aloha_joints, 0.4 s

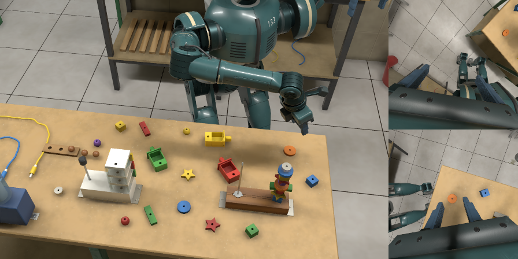R joints 117 22 -108 86 -53 69 -37, 484 -12 157, -2 35 -94, 100 4 -1, 46. L joints 13 139 22 102 -32 107 -154, 273 315 376, 0 0 -100, 0 -100 0, 110. Torso joints 328. Base. Camera 1172 -633 1114, -62 24 -75, 36 93 0
[0.230, 2.426, 0.388, 1.774, -0.558, 1.870, -2.696, 1.00, 2.036, 0.390, -1.887, 1.497, -0.920, 1.199, -0.638, 0.42, 0.328, 0.000, 0.000, 0.000]

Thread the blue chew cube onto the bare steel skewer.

[0.230, 2.426, 0.388, 1.772, -0.558, 1.871, -2.696, 1.00, 2.049, 0.393, -2.035, 1.556, -1.063, 0.854, -0.101, 0.42, 0.327, 0.000, 0.000, 0.000]
